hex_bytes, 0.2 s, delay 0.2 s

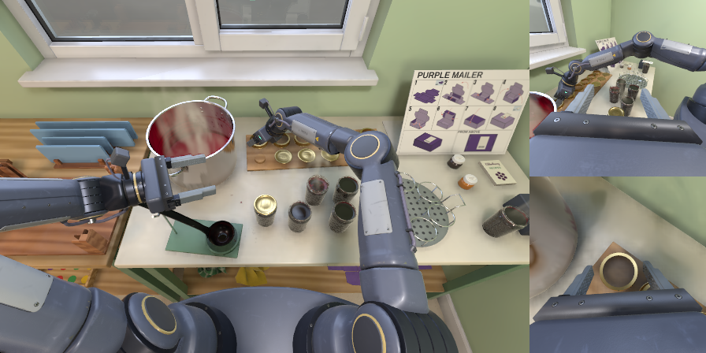R -21 713 693, -43 80 42, 70 0 72, 86. L -130 450 326, 92 15 36, 36 0 -93, 81. Base. Head 0 54. Camera 755, 0 82 58, 100 0 0

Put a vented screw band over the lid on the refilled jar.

7EB80582280080080037780080080080080080043B800800800800800
